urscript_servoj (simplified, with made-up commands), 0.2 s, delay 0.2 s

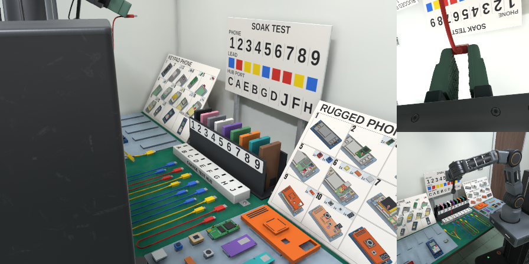R joints 1 11 91 -60 88 -76, 478 -166 1279, -8 -86 -50, 100 -10 1, 15. Torso joints 548. Base. Camera -443 -107 1307, 88 -25 -39, -28 -96 0
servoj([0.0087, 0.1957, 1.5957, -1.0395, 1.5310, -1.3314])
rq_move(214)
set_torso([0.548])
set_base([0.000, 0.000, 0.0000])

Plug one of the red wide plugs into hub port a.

servoj([0.0151, 0.1913, 1.5912, -1.0431, 1.5302, -1.3414])
rq_move(254)
set_base([0.000, 0.000, -0.0001])
